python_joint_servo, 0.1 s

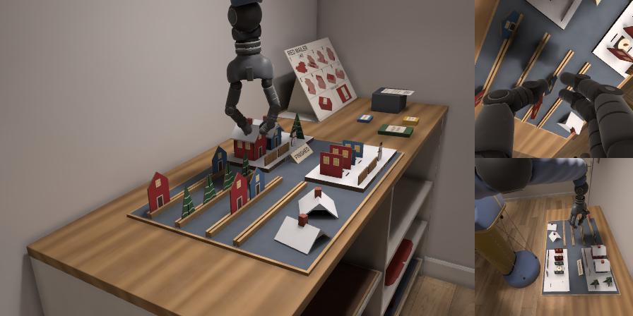R joints 107 23 -117 96 -71 16 -51, 787 -91 180, -6 -3 -100, -84 -54 6, 17, tips 0 -20 177, 15 19 178, -15 19 178. Torso joints 778. Base. Camera 197 791 513, 55 -75 -37, -81 -58 -4
arm.servo_j([1.870, 0.397, -2.047, 1.671, -1.238, 0.278, -0.898])
arm.gripper.move(0.017)
arm.move_thumb(0.000, -0.020, 0.177)
arm.move_index(0.015, 0.019, 0.178)
arm.move_middle(-0.015, 0.019, 0.178)
torso.move(0.778)
base.move(0.000, 0.000, 0.000)

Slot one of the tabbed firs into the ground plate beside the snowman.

arm.servo_j([1.832, 0.349, -2.025, 1.584, -1.248, 0.277, -0.762])
arm.move_thumb(0.000, -0.020, 0.176)
